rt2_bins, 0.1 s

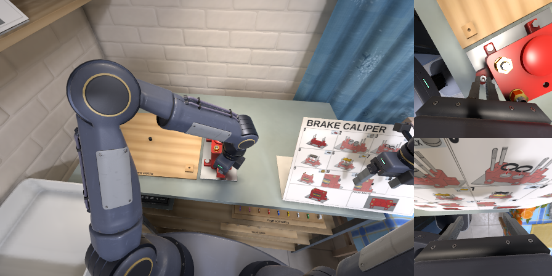R 382 -420 967, 0 1 -100, 12 -99 -1, 92. L 383 25 891, 6 16 -99, 91 -42 -1, 13. Base. Head 12 50. Camera 47 14 1461, 62 13 -77, 20 -98 0

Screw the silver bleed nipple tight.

0 128 128 128 128 128 128 42 127 129 128 127 128 86 255 128 128 128 128 128
